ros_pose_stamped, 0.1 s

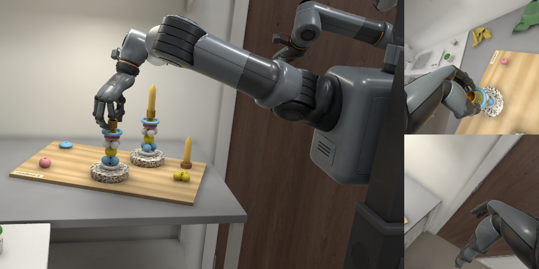R 499 87 1091, 0 0 -100, 100 0 0, 96, tips 17 -13 122, 29 106 123, 6 107 125, -18 107 121. L 407 601 980, 12 -16 -98, 63 -75 20, 36, tips 17 -21 123, 26 -73 125, 6 -73 124, -13 -40 67. Base. Camera -884 686 1382, 92 -25 -31, -22 -97 11
right_pose: {position: {x: 0.4985, y: 0.0866, z: 1.0908}, orientation: {x: 0.707, y: 0.707, z: 0.000, w: 0.000}}
right_gripper: {position: 0.0960}
right_thumb: {thumb_x: 0.0168, thumb_y: -0.0127, thumb_z: 0.1219}
right_index: {index_x: 0.0291, index_y: 0.1060, index_z: 0.1235}
right_middle: {middle_x: 0.0056, middle_y: 0.1070, middle_z: 0.1246}
right_ring: {ring_x: -0.0180, ring_y: 0.1068, ring_z: 0.1211}
left_pose: {position: {x: 0.4073, y: 0.6006, z: 0.9799}, orientation: {x: 0.936, y: 0.337, z: 0.029, w: 0.096}}
left_gripper: {position: 0.0357}
left_thumb: {thumb_x: 0.0169, thumb_y: -0.0209, thumb_z: 0.1233}
left_index: {index_x: 0.0259, index_y: -0.0730, index_z: 0.1248}
left_middle: {middle_x: 0.0056, middle_y: -0.0732, middle_z: 0.1244}
left_ring: {ring_x: -0.0131, ring_y: -0.0401, ring_z: 0.0667}
base: {forward: 0.0000, left: 0.0000, turn_left: 0.000}

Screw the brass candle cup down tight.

right_pose: {position: {x: 0.4980, y: 0.0863, z: 1.0909}, orientation: {x: 0.707, y: 0.707, z: 0.000, w: 0.000}}
left_pose: {position: {x: 0.4073, y: 0.5998, z: 0.9799}, orientation: {x: 0.929, y: 0.356, z: 0.029, w: 0.096}}
left_gripper: {position: 0.0358}
left_thumb: {thumb_x: 0.0170, thumb_y: -0.0211, thumb_z: 0.1233}
left_index: {index_x: 0.0258, index_y: -0.0722, index_z: 0.1248}
left_middle: {middle_x: 0.0056, middle_y: -0.0732, middle_z: 0.1243}
left_ring: {ring_x: -0.0131, ring_y: -0.0401, ring_z: 0.0668}
base: {forward: 0.0001, left: 0.0000, turn_left: 0.000}
